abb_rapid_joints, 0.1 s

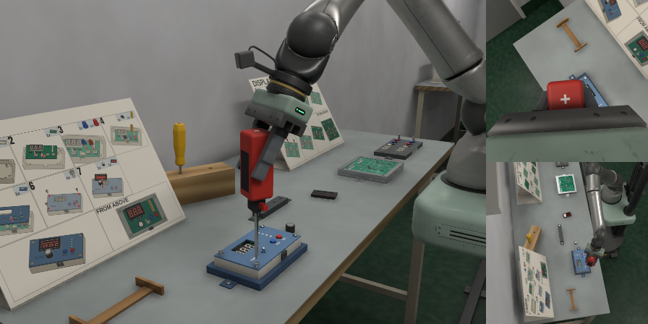R joints -22 35 60 102 -56 42 46, 298 544 207, 23 40 -89, 87 -48 0, 42. Torso joints 489. Base. Camera -90 1128 422, 55 -79 -28, -82 -57 0
MoveAbsJ [-21.5,35.3,60.2,101.8,-56.1,41.7,46.0], vmax, fine, tool0;
g_MoveTo 41.9;
Set_torso [488.8];
Set_base [0.0,0.0,0.0];

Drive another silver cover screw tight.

MoveAbsJ [-21.4,35.2,60.3,101.9,-56.1,41.5,46.1], vmax, fine, tool0;
g_MoveTo 1.0;
